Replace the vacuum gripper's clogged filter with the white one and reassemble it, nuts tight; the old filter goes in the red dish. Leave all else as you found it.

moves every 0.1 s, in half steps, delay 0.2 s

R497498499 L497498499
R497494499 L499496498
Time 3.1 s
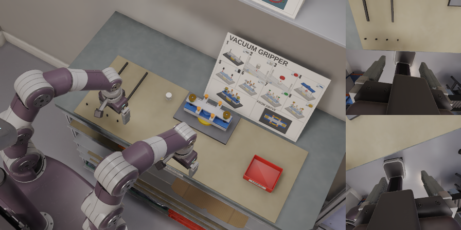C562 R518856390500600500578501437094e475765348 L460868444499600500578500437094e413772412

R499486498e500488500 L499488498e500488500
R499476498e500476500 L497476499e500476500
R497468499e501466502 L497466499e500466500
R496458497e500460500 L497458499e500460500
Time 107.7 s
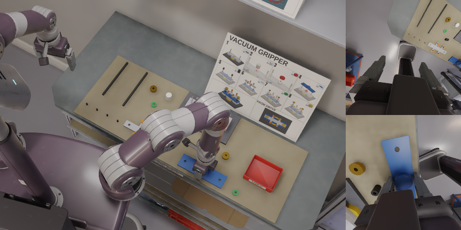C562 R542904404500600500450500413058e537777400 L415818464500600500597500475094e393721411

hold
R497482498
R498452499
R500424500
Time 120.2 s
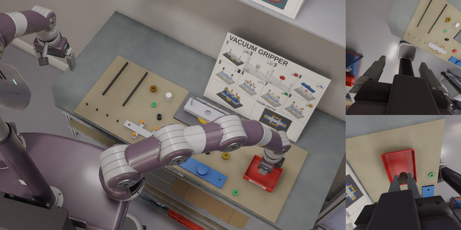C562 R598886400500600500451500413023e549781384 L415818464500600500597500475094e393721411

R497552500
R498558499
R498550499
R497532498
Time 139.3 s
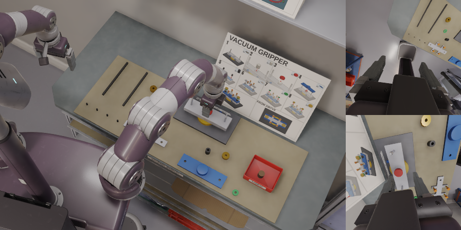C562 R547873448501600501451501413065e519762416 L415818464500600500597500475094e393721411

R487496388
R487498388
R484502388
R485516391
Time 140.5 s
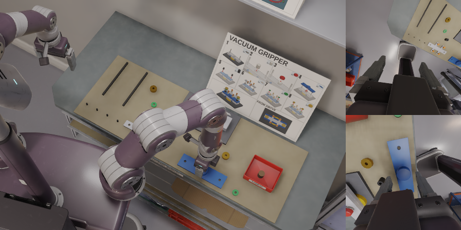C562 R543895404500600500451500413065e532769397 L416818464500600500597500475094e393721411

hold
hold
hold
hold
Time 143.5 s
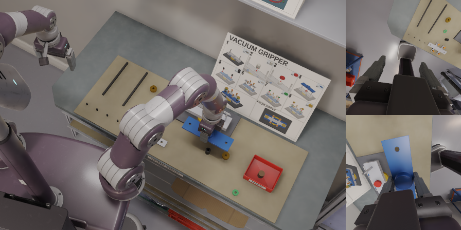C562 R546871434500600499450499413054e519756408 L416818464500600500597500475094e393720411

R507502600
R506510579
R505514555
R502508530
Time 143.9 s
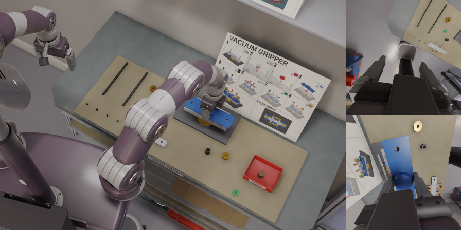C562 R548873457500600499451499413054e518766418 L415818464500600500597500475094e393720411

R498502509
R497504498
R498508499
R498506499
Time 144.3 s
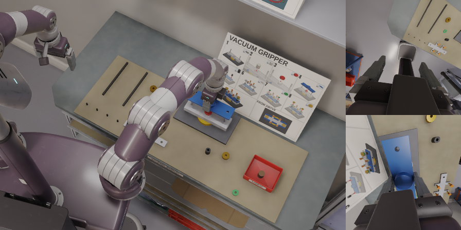C562 R548875461500600500451500413054e518770420 L415818464500600500597500475094e393720411

hold
hold
hold
hold
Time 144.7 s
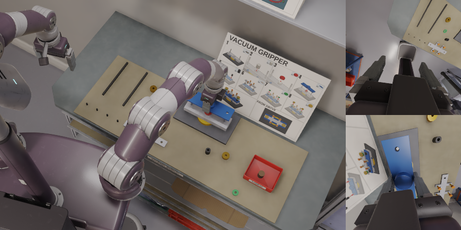C562 R548876461500600500451500413054e518771421 L415818464500600500597500475094e393720411

hold
R498498499500498500500
R498500499
R498502499
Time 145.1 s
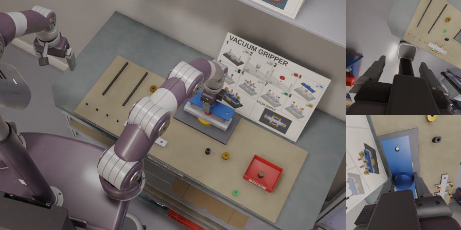C562 R548876461500600500451500413054e519771421 L415818464500600500597500475094e393720411

R497504498
R497502498
R497502498
R498502499
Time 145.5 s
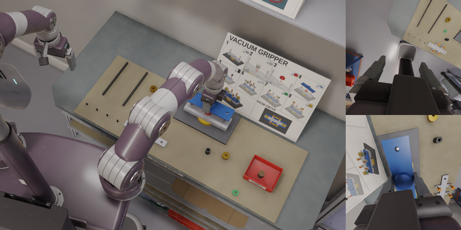C562 R548878461500600500452500413054e519772421 L415818464500600500597500475094e393720411

R498502499
hold
hold
hold
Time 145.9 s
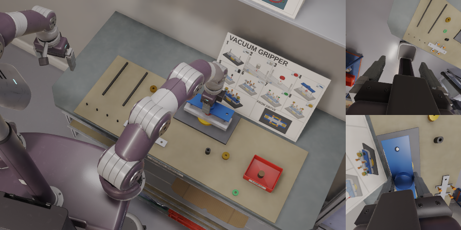C562 R548879461500600500452500413054e519773421 L415818464500600500597500475094e393720411

R497520498
R497544498
R498552499
R498546499
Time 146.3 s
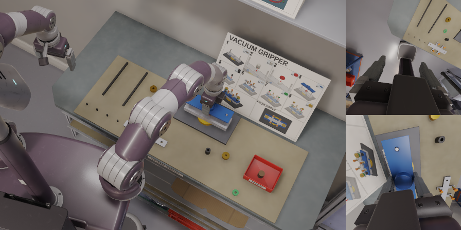C562 R548884461500600500451500413054e519777422 L415818464500600500597500475094e393720411

R497530498
R497514498
R497504498
hold
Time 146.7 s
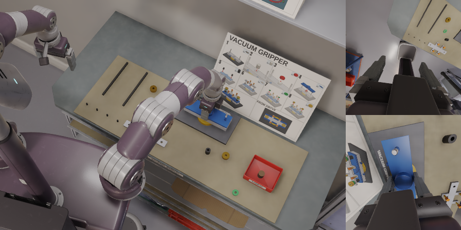C562 R548892461500600500451500413054e520784423 L415818464500600500597500475094e393720411

hold
hold
R498498499500500500511
hold
hold
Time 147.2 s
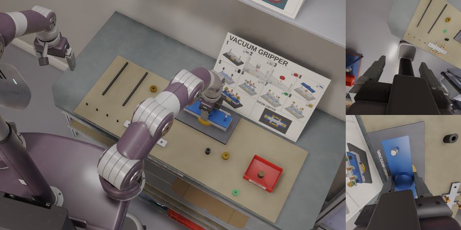C562 R548892461500600500451500413065e520784423 L415818464500600500597500475094e393720411

hold
R497482498
R497454498
R498432499
R498422499
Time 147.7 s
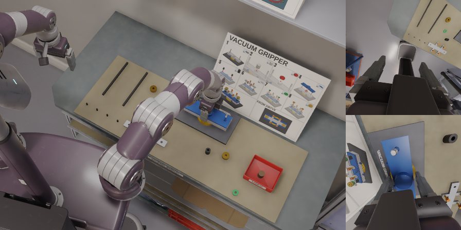C562 R548889461500600500451500413065e520780422 L415818464500600500597500475094e393720411

R477430497500500500467
R441448497
R413468497
R396484496
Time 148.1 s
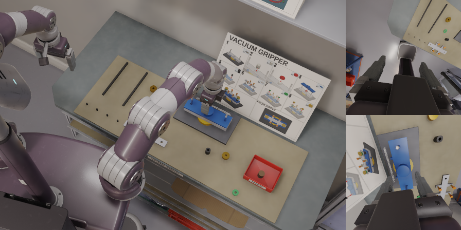C562 R545875461501600501451501413033e515766420 L415818464500600500597500475094e393720411

R388494496
R387498497
R391510495499500502500
R397528495
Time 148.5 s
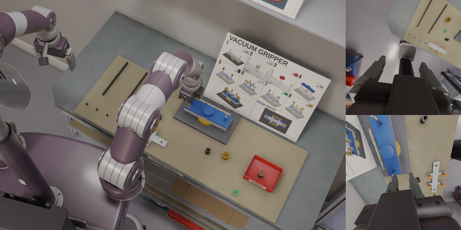C562 R522872461501600501451501413032e502759422 L415818464500600500597500475094e393720411

R414552496
R441580497
R468586498
R487576497
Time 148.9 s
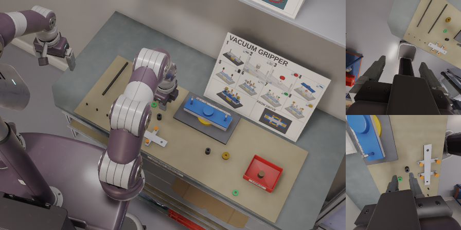C562 R501883460501600500451500413032e492766427 L415818464500600500597500475094e393720411

R495550496
R498520496
hold
hold
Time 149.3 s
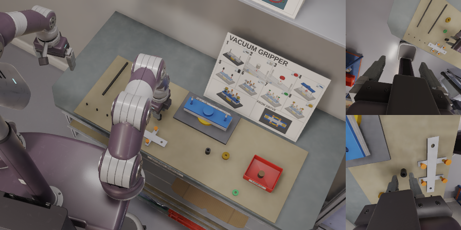C562 R500895460500600500451500413032e492775430 L415818464500600500597500475094e393720411

hold
hold
hold
hold
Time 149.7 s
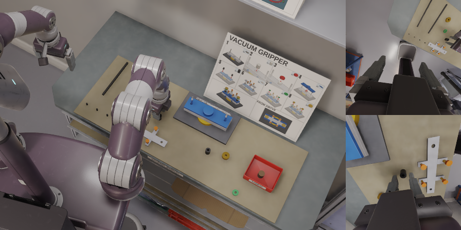C562 R500895460500600500451500413032e492775430 L415818464500600500597500475094e393720411

hold
R500500497
hold
hold
hold
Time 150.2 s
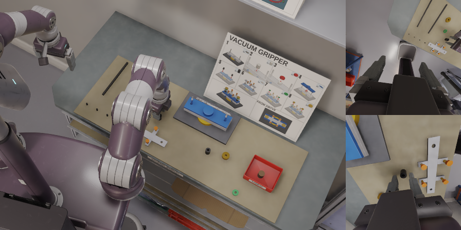C562 R500895460500600500451500413032e492775430 L415818464500600500597500475094e393720411

R500522497
R500542497
R500534497
R498516499
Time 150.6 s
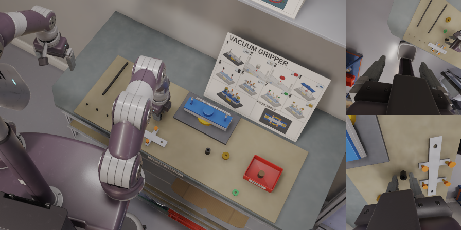C562 R500901460500600500451500413032e493780431 L415818464500600500597500475094e393720411

hold
hold
R500498497500500500483
hold
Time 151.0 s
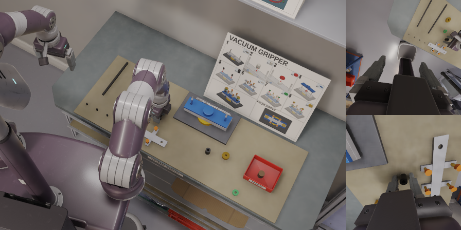C562 R500902460500600500451500413031e493782432 L415818464500600500597500475094e393720411

hold
hold
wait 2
R498468499
R498434499
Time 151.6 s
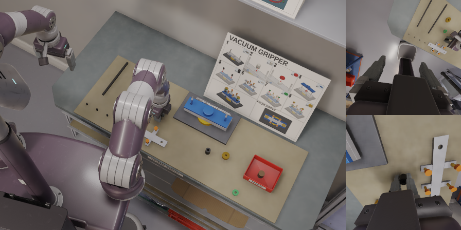C562 R500902460500600500451500413019e493782432 L415818464500600500597500475094e393720411

R500412497
R506402499
R521402506
R541410512
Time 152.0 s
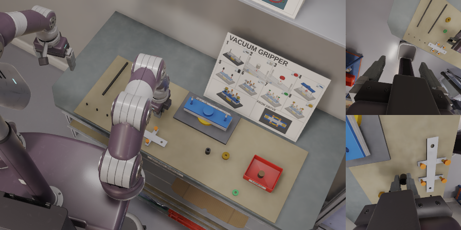C562 R500885460500600501451501413019e492766428 L415818464500600500597500475094e393720411

R568436521
R588462527
R597484529
R596500530
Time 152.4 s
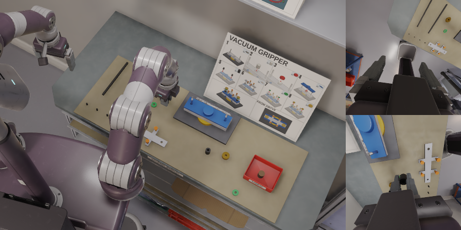C562 R514871465499600500451500413019e499759424 L415818464500600500597500475094e393720411

R577510523
R551514513
R526510506
hold
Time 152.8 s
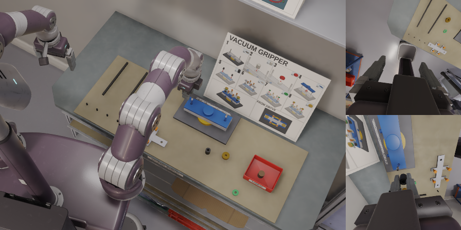C562 R530872470499600500451499413019e508767426 L415818464500600500597500475094e393720411

R498504499
R496510499
R498508499
hold
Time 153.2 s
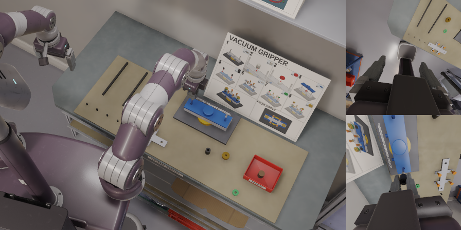C562 R532874470500600500451500413019e509769426 L415818464500600500597500475094e393720411

hold
R497498498
hold
hold
hold
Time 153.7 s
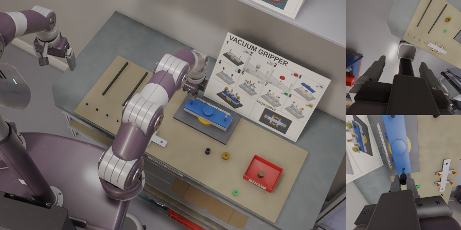C562 R532875470500600500451500413019e509769426 L415818464500600500597500475094e393720411

hold
R500500497
R500504497
R498504499
R498504499
R498504499
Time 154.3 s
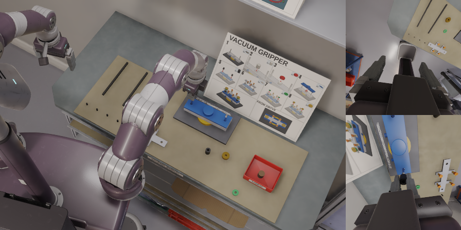C562 R532876470500600500451500413019e509770426 L415818464500600500597500475094e393720411

R498504499
R498504499
hold
hold
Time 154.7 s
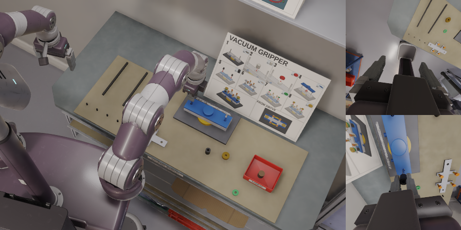C562 R532877471500600500451500413019e509771426 L415818464500600500597500475094e393720411

hold
R497520498
R497540498
R498544499
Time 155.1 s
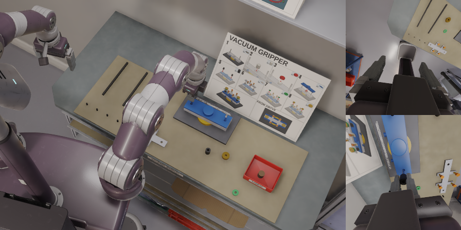C562 R532879470500600500451500413019e509773427 L415818464500600500597500475094e393720411

R500538497
R500526497
R498514499
R497506498
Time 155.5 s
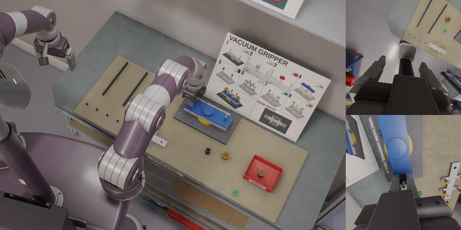C562 R532889471500600500451500413019e510780428 L415818464500600500597500475094e393720411

hold
hold
hold
R498498499500500500500
hold
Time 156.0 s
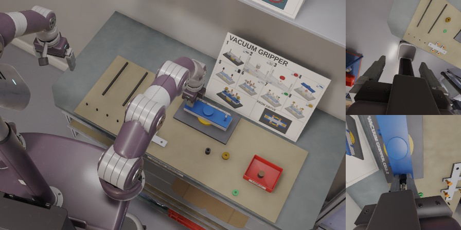C562 R532889471500600500451500413019e510781428 L415818464500600500597500475094e393720411

hold
hold
R498498499500500500513
hold
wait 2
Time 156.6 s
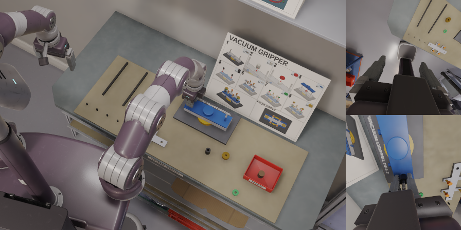C562 R532889471500600500451500413032e510781428 L415818464500600500597500475094e393720411

R500490497
R498468496
R498450496
R498440499
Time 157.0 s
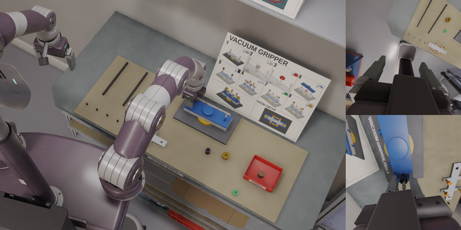C562 R532884471500600500451500413032e510778428 L415818464500600500597500475094e393720411

R502440484
R514450450
R525466420
R532482402
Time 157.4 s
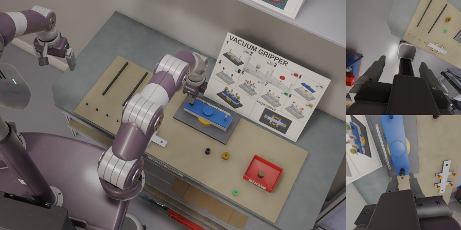C562 R533874466500600501451501413032e510766423 L415818464500600500597500475094e393720411

R535492395
R535498392
R532506395
R531522400
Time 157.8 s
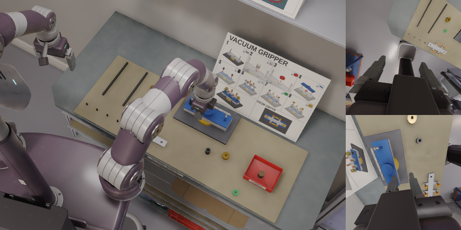C562 R541872444500600501451501413032e516758412 L415818464500600500597500475094e393720411

R527546412
R520574437
R510588462
R504580482
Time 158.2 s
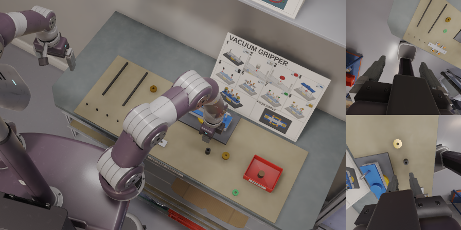C562 R547882425500600501451500413032e525763405 L415818464500600500597500475094e393720411

R499556494500500500500
R497526498
hold
hold
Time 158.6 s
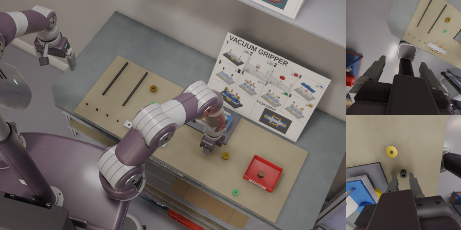C562 R548895423499600500451500413032e528774406 L416818464500600500597500475094e393720411

hold
hold
hold
hold
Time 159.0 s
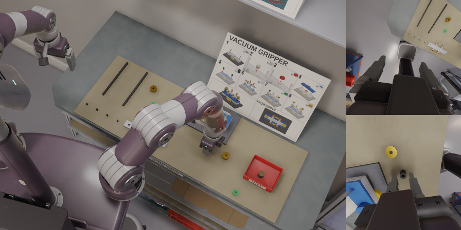C562 R548895423500600500451500413032e528774406 L415818464500600500597500475094e393720411

hold
R496498499
hold
hold
R497522498
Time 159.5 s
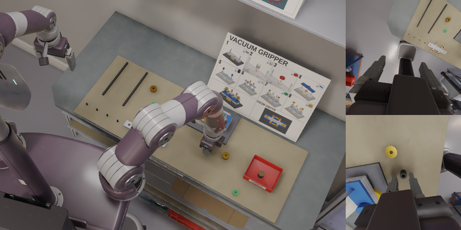C562 R548895423500600500451500413032e528774406 L415818464500600500597500475094e393720411

R497542498
R497534500
R497516500
hold
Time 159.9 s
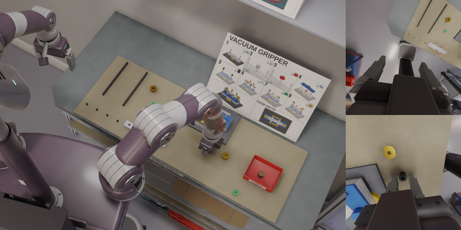C562 R548902423499600500451500413032e529780407 L415818464500600500597500475094e393720411

hold
hold
R498498499500500500483
hold
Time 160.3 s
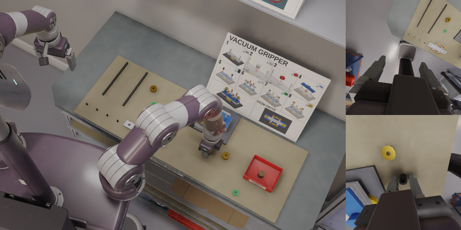C562 R548902423500600500451500413032e529780407 L415818464500600500597500475094e393720411

hold
hold
hold
hold
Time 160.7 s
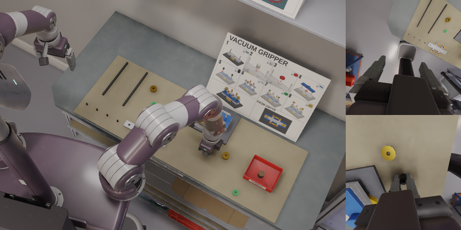C562 R548903423499600500451500413019e529780407 L415818464500600500597500475094e393720411

R497466498
R498434499
R498412499
R500402503
R509402517
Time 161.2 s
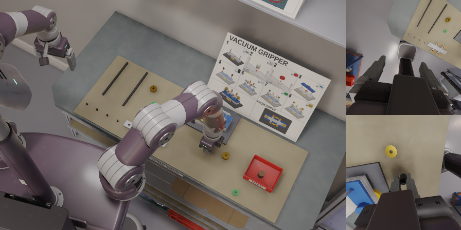C562 R548888424500600501451501413019e527769405 L415818464500600500597500475094e393720411

R520410536
R534436557
R546462575498500499500
R550484585
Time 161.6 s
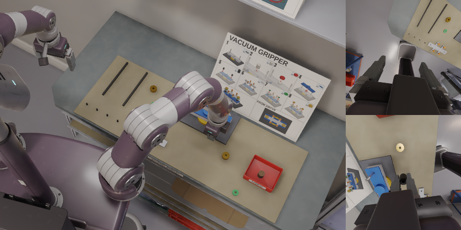C562 R552872431500600500451500413019e524758405 L415818464500600500597500475094e393721411

R550500585
R539510567
R526514544
R512510520
